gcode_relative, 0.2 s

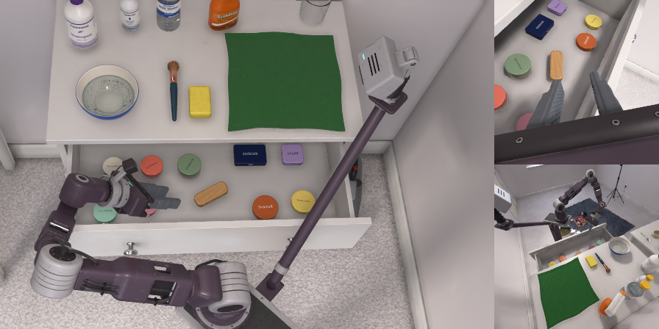R 371 -105 970, -37 -64 -67, -92 17 34, 39. Camera -34 312 2328, 22 -40 -89, -75 -65 11

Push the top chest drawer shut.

G91 G1 X4.6 Y46.9 Z9.0 A7.3 B2.6 C2.9 S23.0
